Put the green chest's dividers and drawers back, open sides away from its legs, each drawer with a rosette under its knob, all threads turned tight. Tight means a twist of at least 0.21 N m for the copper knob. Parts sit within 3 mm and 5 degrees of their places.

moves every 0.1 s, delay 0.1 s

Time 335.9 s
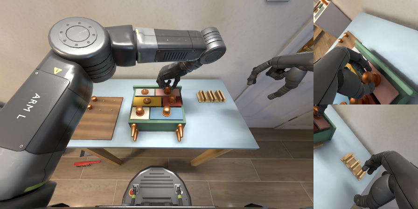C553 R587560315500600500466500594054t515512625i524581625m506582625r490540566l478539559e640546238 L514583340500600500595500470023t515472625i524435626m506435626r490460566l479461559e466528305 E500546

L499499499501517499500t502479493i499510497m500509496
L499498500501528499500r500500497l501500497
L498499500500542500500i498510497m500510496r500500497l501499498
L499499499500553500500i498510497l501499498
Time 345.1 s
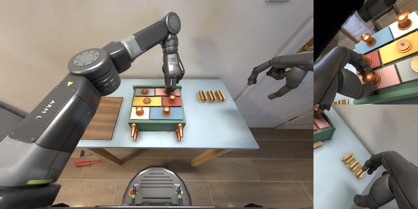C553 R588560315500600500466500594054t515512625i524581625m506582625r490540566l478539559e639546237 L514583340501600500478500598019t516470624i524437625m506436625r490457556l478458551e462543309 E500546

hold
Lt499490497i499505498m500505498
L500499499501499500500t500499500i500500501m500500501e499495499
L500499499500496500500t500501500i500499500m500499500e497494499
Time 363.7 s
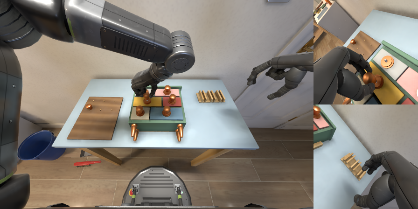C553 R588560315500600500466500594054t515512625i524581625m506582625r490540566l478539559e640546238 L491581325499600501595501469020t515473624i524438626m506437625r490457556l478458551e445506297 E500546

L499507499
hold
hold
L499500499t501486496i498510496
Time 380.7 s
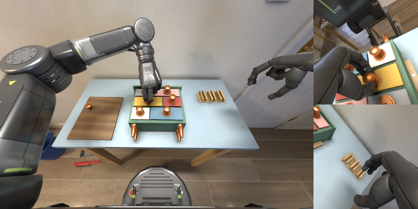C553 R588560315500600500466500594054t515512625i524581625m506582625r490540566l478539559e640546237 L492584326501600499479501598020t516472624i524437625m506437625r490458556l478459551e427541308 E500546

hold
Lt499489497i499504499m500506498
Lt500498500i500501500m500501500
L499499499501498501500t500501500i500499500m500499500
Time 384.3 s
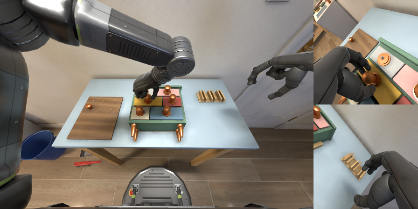C553 R588560315500600500466500594054t515512625i524581625m506582625r490540566l478539559e640546238 L492584326500600500595500470030t515476624i524431625m506431625r490460566l479461560e446507298 E500546

Lt500495500m500505500
Lt500495500i500505500m500505500
L499499499500502500500t500495499i500502500m500502499
L499499499500504500500t501487496i499505498m500505497r500500498l500500498
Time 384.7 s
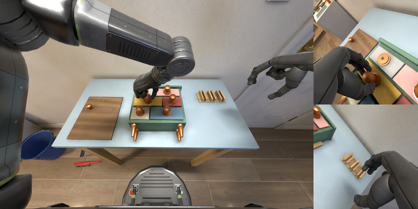C553 R588560315500600500466500594054t515512625i524581625m506582625r490540566l478539559e640546238 L492584326500600500595500470023t515473625i524435626m506435626r490460566l479461560e446507298 E500546

L499499499500509500500t501480494i498508497m500509496r500500497
L499499499500519500500t501480493i498509497m500509496l501500497
L499499500500531499500i499510497m500510496r500500497
L499499500500544499500r500500497l501499498
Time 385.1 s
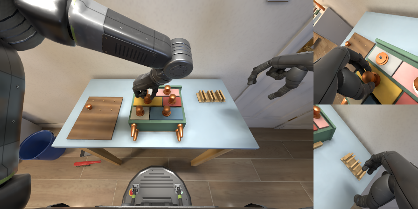C553 R588560315500600500466500594054t515512625i524581625m506582625r490540566l478539559e640546238 L492584326500600500590500456020t516471624i523435625m506436625r491460563l479461557e444506298 E500546

L498499499500555500500l500500498e458496492
L499499499500560500500r499500497l500500498
L499499499500562500500e443509489
L499499499500562499500r500499497l500499498
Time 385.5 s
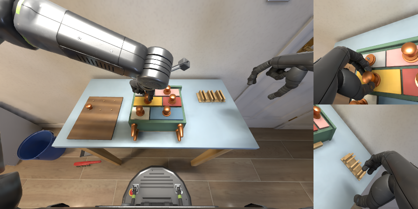C553 R588560315500600500466500594054t515512625i524581625m506582625r490540566l478539559e640546238 L492584326500600500539500408020t516471624i524436625m506436625r490460560l479460555e428506295 E500546

L499499499501559499500e444521486
L499499499501553500500e455515485
L499499499500547500500r499499499l500499498
L500499500500543500500e477516493
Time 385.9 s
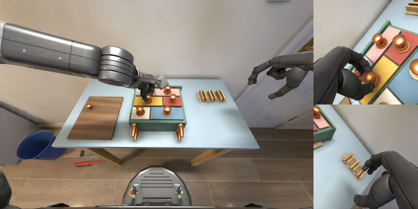C553 R588560315500600500466500594054t515512625i524581625m506582625r490540566l478539559e640546237 L492584325500600500459500409020t516471624i524436625m506436625r490459557l479459553e407513289 E500546

L499499500500539499500
L499499500500538499500r500499499e488517500
L499499500500537500500
L500499500501539500500
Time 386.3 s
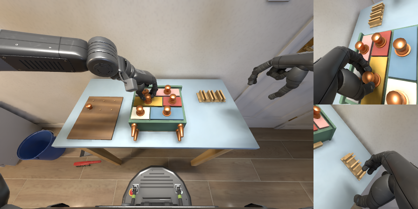C553 R588560315500600500466500594054t515512625i524581625m506582625r490540566l478539559e640546237 L492584326500600500416500446020t516471624i524436625m506436625r490458557l478458551e399520287 E500546

L499500499500541500500
L499499499500544500500e510530518
L499499499500550500500
L500499499500556500500e531522525
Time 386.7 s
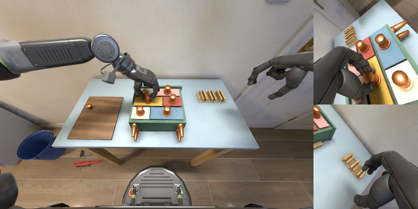C553 R588560315500600500466500594054t515512625i524581625m506582625r490540566l478539559e640546237 L492584326500600500400500499020t516471624i524436625m506436625r490458556l478458551e399532293 E500546

L500499499500559500500
L500499499501562500500e550510526
L499500499501563500500
L499499499500559500500e552501517
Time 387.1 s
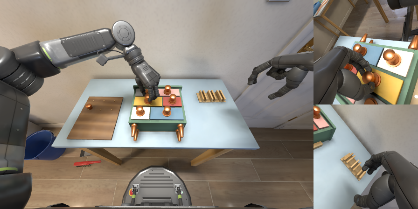C553 R588560315500600500466500594054t515512625i524581625m506582625r490540566l478539559e640546237 L492584326500600500430500572020t516471624i524436625m506436625r490458556l478458551e414540303 E500546

L499499499500538501500
L499499499501516501500
L498499499501503501500
hold
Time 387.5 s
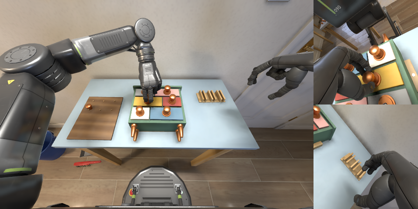C553 R588560315500600500466500594054t515512625i524581625m506582625r490540566l478539559e640546237 L492584326501600500479501598020t516471624i524436625m506436625r490458556l478458551e427540308 E500546

hold
Lt499486496i499507498m500506498
L499499499501499500500t500496499i500502499m500502499
L499499499500496500500t500501500i500499500m500499500
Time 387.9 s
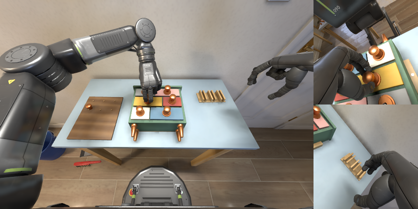C553 R588560315500600500466500594054t515512625i524581625m506582625r490540566l478539559e640546237 L492584326500600500479500598020t516471624i524436625m506436625r490458556l478458551e428540308 E500546

L499499499500489500500t500501500i500499500m500499500
L499499499500471500500t500501500i500498500m500498500
L499499499501453500500t500502500i500497500m500498500e458497486
L498499499500443500500m500498500
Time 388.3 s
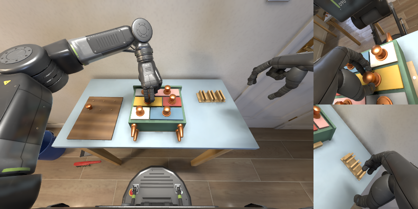C553 R588560315500600500466500594054t515512625i524581625m506582625r490540566l478539559e640546237 L492584326500600500461500592024t516473624i525434625m506435625r490458556l478458551e423541307 E500546

L498498499500442499500e451489476
L499498499500442499500t500501500m500498500r500500503l500501504
L499498499500442499500i499499500r500501504l500501503e464477473
Re500500499 L500499498500447499500t499501500r500500505l501502506e475468474
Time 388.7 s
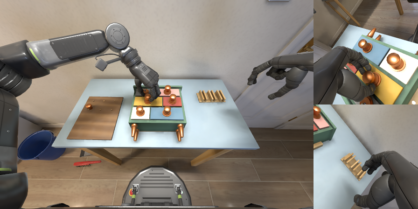C553 R588560315500600500466500594054t515512625i524581625m506582625r490540566l478539559e640546237 L492584326499600500407499536028t516475624i524432625m506432625r490458557l478459552e405537298 E500546

L499498499501453499500r500500504l500501503
L499499499501457499500r500500503l500500503e497461481
L499498499500460499500r500500502l500500502
L499498498500463499500r500500502
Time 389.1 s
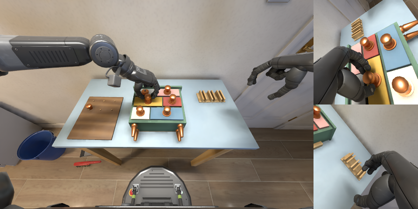C553 R588560315500600500466500594054t515512625i524581625m506582625r490540566l478539559e640546238 L492584326500600501405500468030t515476624i524431625m506431625r490458562l478460557e398523289 E500546

L499499499500463500500e515470493
L500500499499461500500r500501501l501500501e513488503
L500499500500459500500r500501501e513507514
L499499501500456500500e519510519
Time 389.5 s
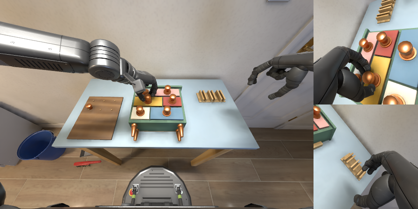C553 R588560315500600500466500594054t515512625i524581625m506582625r490540566l478539559e640546238 L492584326500600500435500424030t515476624i524431625m506431625r490458564l478461559e403511286 E500546

L499499501500449500500r500501501
L500499500500444500500
L500498499501441500500e558481514
L500499499500441500500
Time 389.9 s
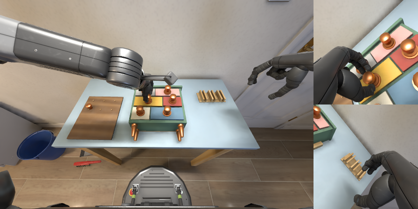C553 R588560315500600500466500594054t515512625i524581625m506582625r490540566l478539559e640546237 L492584326500600500497500400030t515476624i524431625m506431625r490460566l479460559e416511293 E500546

L499499499500442500500e555491509
L498500499499441500500e553496507
L498499499499440500500e548497504
L499499499499449500500
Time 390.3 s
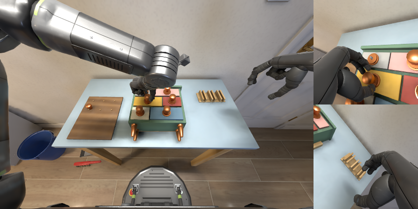C553 R588560315500600500466500594054t515512625i524581625m506582625r490540566l478539559e640546238 L492584326501600500571500430030t515476624i524431625m506431625r490460566l479460559e437507297 E500546

L500499499500471501500
L499500499
L498499499500499500500
hold
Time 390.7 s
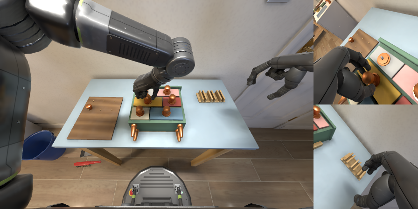C553 R587561315500600500466500594054t515512625i524581625m506582625r490540566l478539559e640546238 L492584326500600500595500470030t515476624i524431625m506431625r490460566l479460559e446508299 E500546

Lt500499500i500501500m500502500
Lt500496500i500504500m500505500
hold
L499500499500501500500t500496500i500504500m500505500
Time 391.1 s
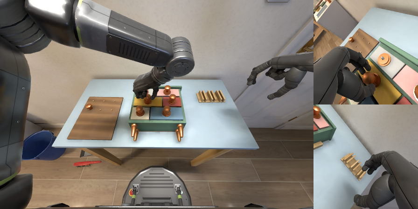C553 R588561315500600500466500594054t515512625i524581625m506582625r490540566l478539559e640546238 L492584326500600500595500470027t515474624i524432625m506433625r490460566l479460559e446508299 E500546

Lt500501500i500504500m500501500
L499499499500503500500i500504500
L500499499500506500500t501489498i499503499m500506498
L500499499500515499500t502476492i498510496m499512495r500500497l500500498
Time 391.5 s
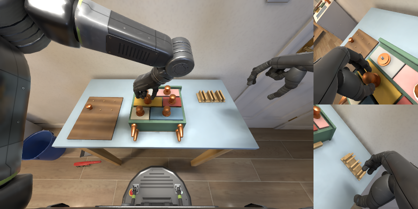C553 R588560315500600500466500594054t515512625i524581625m506582625r490540566l478539559e640546238 L492584326500600500595500468024t515474624i524436626m506435626r490460566l479460559e446508299 E500546

L499499499500525499500t502474491i498511496m499513494
L499499500500540500500t502475491i499513496m500514494r500500497l501500497e476494494
L499499500501552500500t501475491r500500497
L499499499501558500500t501474491i498513496l501499498e453499491
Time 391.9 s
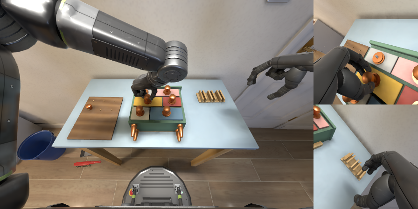C553 R588560315500600500466500594054t515512625i524581625m506582625r490540566l478539559e640546238 L492584326500600500578500438019t516471624i523436625m506437625r490460563l479460557e439506297 E500546

L499499499500561499500t501472489i498514495m499515493r500500497l500500498
L499500499500560500500t502469487i497515494m499517492l500500498e442513489
L499500499500560500500t502466485i497517494m499518492r500499497l500500498
L499499499500556500500l500499498e450518485
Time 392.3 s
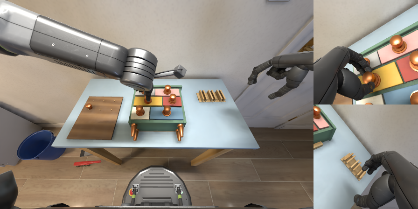C553 R588560315500600500466500594054t515512625i524581625m506582625r490540566l478539559e640546238 L492583326500600500507500400019t516471624i524437625m507437625r490460560l479460554e419509293 E500546

L499499499500550500500m498518492r500499498l500499498e462515486
L499499500500546500500
L499499500500542499500r499499499l500499499
L499499500500539499500e484520499
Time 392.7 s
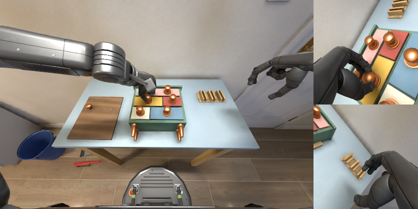C553 R588560315500600500466500594054t515512625i524581625m506582625r490540566l478539559e640546237 L492584326499600500438499421019t516470624i523437625m506437625r490459557l478459552e402516288 E500546

L499500500500537499500e491517502
L499499500501538500500r500499499l500500499
L499499500501540500500
L499500500500541500500
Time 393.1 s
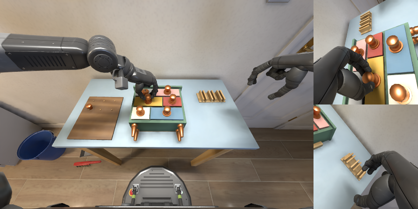C553 R588560315500600500466500594054t515512625i524581625m506582625r490540566l478539559e640546238 L492584326500600500407500464019t516470624i523437625m505437625r490458556l478458551e398524289 E500546

L499500500500546500500e516527520
L499499499500551500500
L499499499500549500500
L500499499500542500500t499467485r500499500
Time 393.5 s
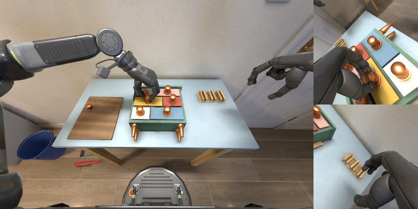C553 R588560315500600500466500594054t515512625i524581625m506582625r490540566l478539559e640546237 L492584326500600500403500526018t517470624i523436625m505437625r490458556l478458551e403536296 E500546

L499499499501536500500e529505516
L499499499501534500500
L499499499501534501500t496467485i499518493m500515492
L499499499500534501500e531501511
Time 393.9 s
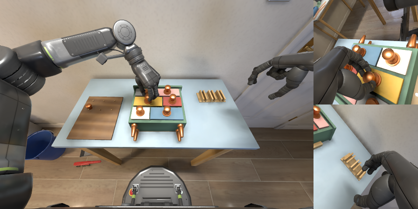C553 R588560314500600500466500594054t515512625i524581625m506582625r490540566l478539559e640546237 L492583326501600500430501572018t520470624i522436625m505438625r490457556l478458551e414539303 E500546

L499499499500533501500t493467486
L499499498500533500500
L499499498500524500500t491468485m501514493
hold
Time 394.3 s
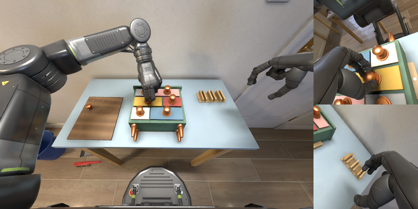C553 R588560315500600500466500594054t515512625i524581625m506582625r490540566l478539559e640546237 L492584326500600500469500595016t522469624i525436625m504439624r490457556l478458551e425541307 E500546

Lt488468485m501513494
L498499498501501500500
Lt487468485
hold
